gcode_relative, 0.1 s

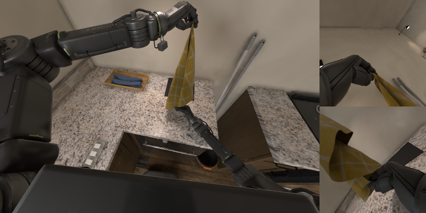R 531 -65 1042, 18 97 13, 98 -18 0, 0, tips 13 37 104, 19 43 106, 5 39 104, -10 39 102, -24 40 92. L 577 -65 1463, 47 -70 -54, -30 45 -84, 0, tips 11 -49 97, 18 -43 104, 2 -44 104, -10 -41 102, -23 -43 92. Base. Head 6 54. Camera 127 7 1603, 58 6 -81, 10 -100 0

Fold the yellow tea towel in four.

G4 P0
